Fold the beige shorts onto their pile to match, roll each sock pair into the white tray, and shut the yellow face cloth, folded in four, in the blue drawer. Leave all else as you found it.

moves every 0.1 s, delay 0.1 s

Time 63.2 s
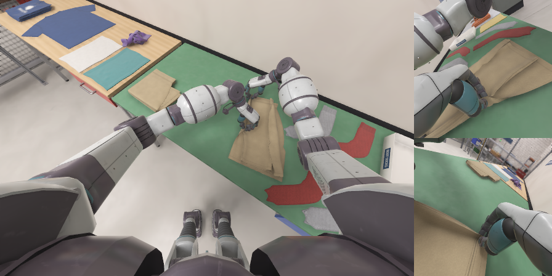C563 R574671413500600500407500538001t522551650i529572654m506573653e603620297 L555671357500600500406500534000t523449650i530429654m506429652e434616316 E500563

hold
Rt503524490i501479492 Lt502475489i499521491m500507497
Lm500508497
R501501500m500491496
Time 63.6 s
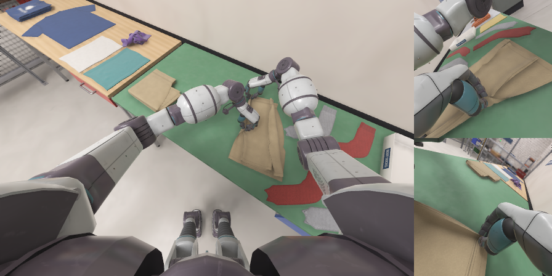C563 R574672413500600500407500538001t523551650i531572654m506572653e602620297 L555671357500600500406500534000t523449651i530429654m506430652e434616316 E500563

R501500500t502525489i498479491m500490496 L500499501
R501496500 L499494501500501500500
R501490500500501500500 L499489501
R502484500 L499484501500502500500
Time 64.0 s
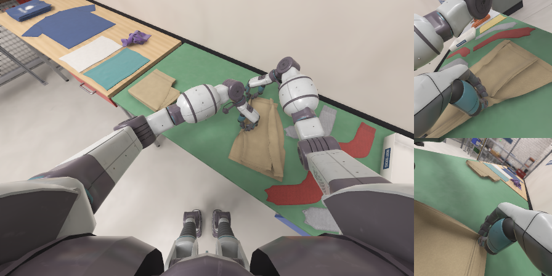C563 R574670413500600500407500538001t523551651i531571654m506572654e603620297 L555669357500600500406500535000t524449651i531429654m506431653e434615316 E500563

R502481499500502500500t502526489 L499482501t502474489
R502479499 L498480501500502500500
R503479498500502500500i498478491 L498479500500502500500
R503477499m501490496 L498476501500502500500i498522491m500508497e497488509
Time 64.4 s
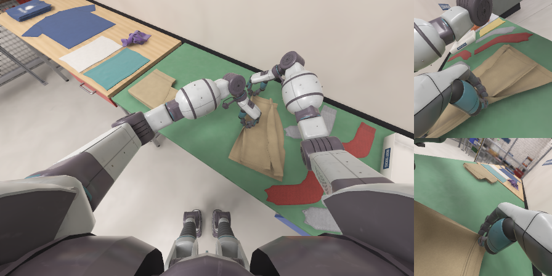C563 R575662413500600500408500540000t523551651i531572654m506572654e605619296 L554661357500600500407500537000t524449651i531429654m506431653e433613318 E500563

R503475499500502500500 L498475502500502500500
R502474499500502500500t503526488 L497474502500502501500i497523491
R502474499499502500500t503527488i500477490m500490495 L497475500499503501500t501473488
R503472499499502501500 L497472501499503500500m501507497
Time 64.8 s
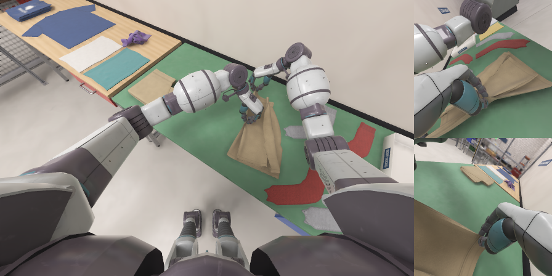C563 R576652412501600500409500542000t522551651i529572655m507572654e607618296 L554651358500600500408500540000t523449651i530429655m505432653e432608321 E500563

R504469499500502501500e503495503 L498471502i500524490
R504470499500503500500 L498471501500502500500t503472487i500524490
R502471499 L497470501500503501500m501508496
R503469499500502500500 L497469502500503500500
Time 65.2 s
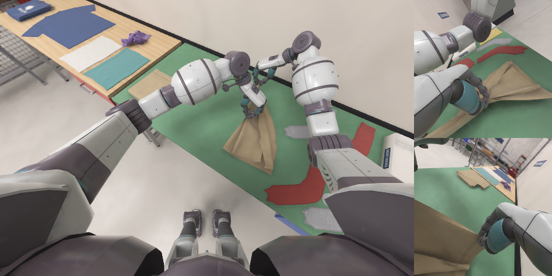C563 R577640412500600500411500546000t522551651i528572655m506572654e609616297 L553639358500600500410500543000t522448651i532430655m506433653e432604325 E500563

R503470499500502500500 L497469502499503500500
R503470499500503500500 L497470501499503500500i501524490
R503469499500503500500 L498469501500503501500
R504469498499502500500 L498469501500503501500
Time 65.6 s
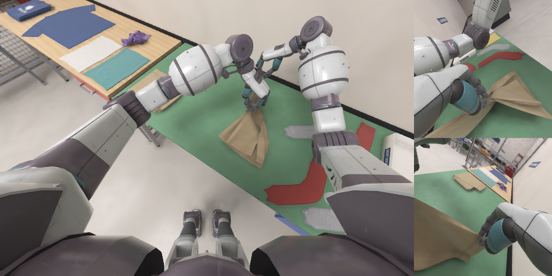C563 R578627411500600501413500549000t522551651i528572655m506572654e611613298 L551626359500600500412501547000t522448651i534431655m506433653e432598328 E500563

R504469498499502500500 L498470501
R503470499500502500500 L497471501499502500500t502472487i491519491
R503471499500502500500 L497471501500503500500e500484509
R503472499500503500500 L497471501500503500500i494521490e501483510
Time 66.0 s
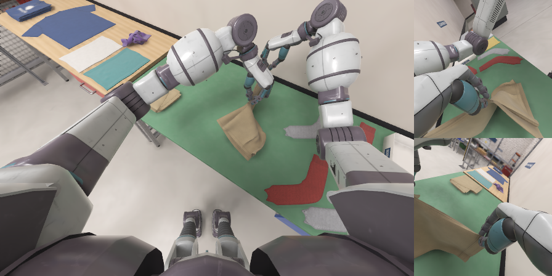C563 R580614411500600500414500551000t522551651i528572655m506572654e614608301 L550614360500600500414500550000t520448651i531431655m506433653e433593332 E500563

R503472499 L498472501500503500500i501524490e502484509
R503473499500502500500 L498474501499503500500
R503474499499502500500 L498474501
R503475499499502500500 L498476501500502500500i492519491
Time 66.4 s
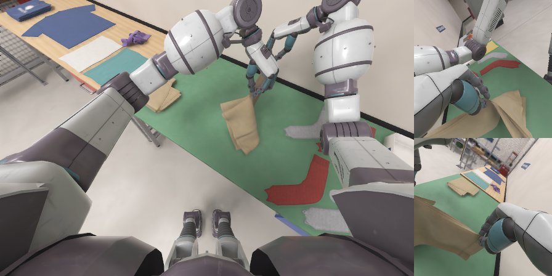C563 R581603410500600500416500554000t522551651i528572655m506572654e615604303 L549602360500600500416500554000t522448652i538435654m506432653e434586335 E500563

R502477499500502500500 L498477501500502500500t504472487i491515492m500510496
R502479499 L498479501500502501500i493517491
R502481499500501500500 L498481501500502501500i497520491
R502483499500502500500 L499482501
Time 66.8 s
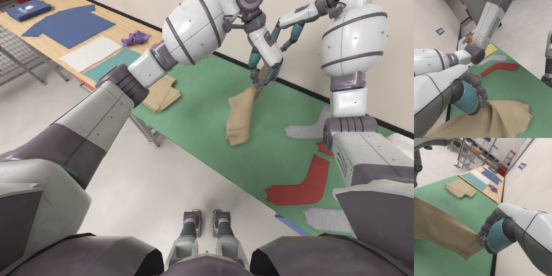C563 R582593409501600500417500556000t521551651i528572655m506572654e616600306 L549593360500600500417500556000t515447651i528433654m504430655e435581337 E500563

R502485499 L499486501500501500500i503522490
R501491500 L499491500i504523490
R500496500 L499496500
Lm502512494
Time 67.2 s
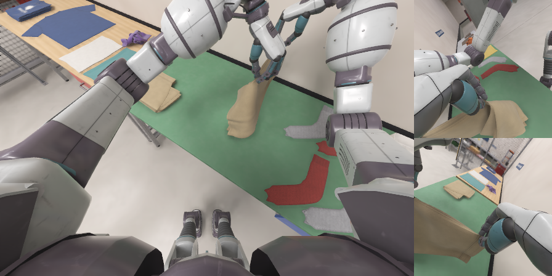C563 R583588409501600500418500557000t521551651i528572655m506572654e617598308 L548588361500600500418500557000t516447651i531434654m505431655e436578339 E500563

Lt509472488
Li496518491
hold
Li497519491
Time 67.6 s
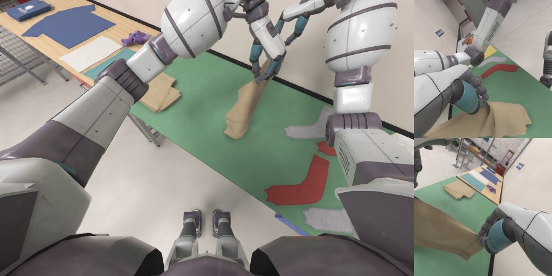C563 R582588409501600500418500557000t521551651i528572655m506572654e617598308 L548588361500600500418500557000t515446651i531435654m505431655e436578339 E500563

Lm502512494
Li501521490
hold
hold
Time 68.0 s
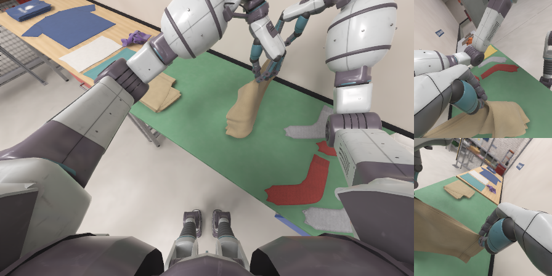C563 R582588409501600500418500557000t521551651i528572655m506572654e617598308 L548588361500600500418500557000t513446650i529435654m506430655e436578339 E500563

hold
hold
R500500500
hold
